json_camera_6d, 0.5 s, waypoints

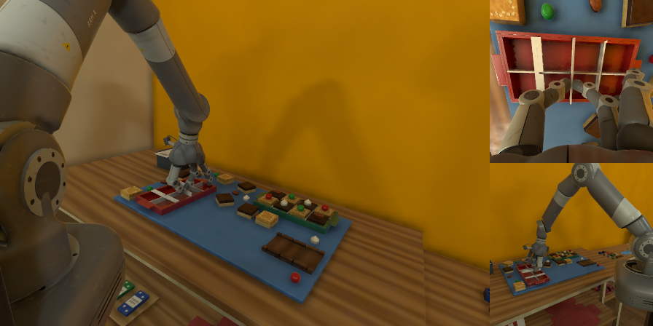R -211 82 902, -20 87 45, 59 -26 76, 0, tips 0 -11 176, 30 105 172, 0 10 178, -30 100 174. Base. Camera 437, 9 -94 -32
{"arm": {"position": [-0.211, 0.082, 0.902], "rotation": [-0.784, -0.420, 0.457, 0.588, -0.265, 0.765], "gripper": 0.000, "thumb": [0.000, -0.011, 0.176], "index": [0.030, 0.105, 0.172], "middle": [0.000, 0.010, 0.178], "ring": [-0.030, 0.100, 0.174]}, "base": [0.000, 0.000, 0.000]}

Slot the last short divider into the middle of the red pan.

{"arm": {"position": [-0.211, 0.085, 0.903], "rotation": [-0.790, -0.399, 0.465, 0.586, -0.272, 0.763], "gripper": 0.001, "thumb": [0.000, -0.007, 0.174], "index": [0.030, 0.111, 0.168], "middle": [0.000, 0.002, 0.174], "ring": [-0.030, 0.101, 0.173]}, "base": [0.000, 0.000, 0.000]}
